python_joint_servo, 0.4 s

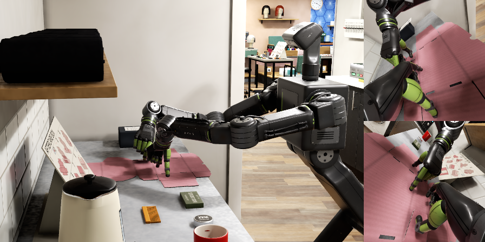R joints 58 19 -23 56 71 -83 -72, 631 -156 26, 21 13 -97, 16 97 17, 38, tips 18 9 113, 15 81 113, 6 44 74, -10 40 66, -22 39 60. L joints 79 10 -83 56 102 -57 -41, 575 -52 10, 1 -2 -100, -18 98 -2, 79, tips 14 19 120, 15 -107 123, 6 -43 74, -10 -40 66, -21 -39 60. Torso joints 394. Base. Camera 815 1769 576, -17 -97 -20, -99 17 0
right.servo_j([1.004, 0.325, -0.395, 0.984, 1.247, -1.446, -1.251])
right.gripper.move(0.038)
right.move_thumb(0.018, 0.009, 0.113)
right.move_index(0.015, 0.081, 0.113)
right.move_middle(0.006, 0.044, 0.074)
right.move_ring(-0.010, 0.040, 0.066)
right.move_little(-0.022, 0.039, 0.060)
left.servo_j([1.384, 0.171, -1.448, 0.974, 1.788, -1.003, -0.720])
left.gripper.move(0.079)
left.move_thumb(0.014, 0.019, 0.120)
left.move_index(0.015, -0.107, 0.123)
left.move_middle(0.006, -0.043, 0.074)
left.move_ring(-0.010, -0.040, 0.066)
left.move_little(-0.021, -0.039, 0.060)
torso.move(0.394)
base.move(0.000, 0.000, 0.000)

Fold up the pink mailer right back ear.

right.servo_j([1.034, 0.348, -0.378, 1.020, 1.240, -1.470, -1.152])
right.gripper.move(0.037)
right.move_thumb(0.014, 0.010, 0.112)
right.move_middle(0.006, 0.044, 0.075)
right.move_little(-0.021, 0.039, 0.060)
left.servo_j([1.362, 0.165, -1.458, 0.953, 1.784, -1.001, -0.742])
left.gripper.move(0.075)
left.move_thumb(0.013, 0.016, 0.121)
left.move_index(0.017, -0.105, 0.124)
